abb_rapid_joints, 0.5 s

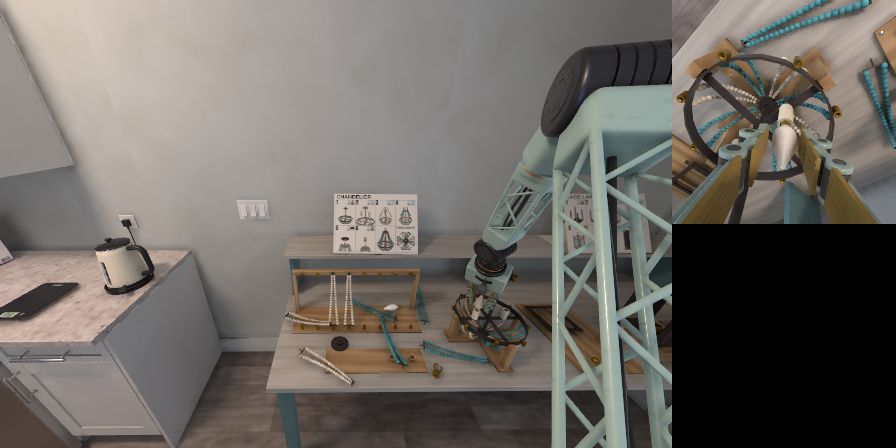R joints 25 40 112 -49 10 70, 763 -389 204, 26 -27 -93, 74 68 1, 42. Torso joints 166. Base. Camera 72 209 881, 91 -1 -42, -1 -100 0
MoveAbsJ [24.8,40.2,112.3,-49.3,10.4,70.3], vmax, fine, tool0;
g_MoveTo 42.2;
Set_torso [166.4];
Set_base [0.0,0.0,0.0];

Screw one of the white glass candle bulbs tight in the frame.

MoveAbsJ [24.4,40.2,112.1,-50.1,11.3,73.1], vmax, fine, tool0;
g_MoveTo 27.6;
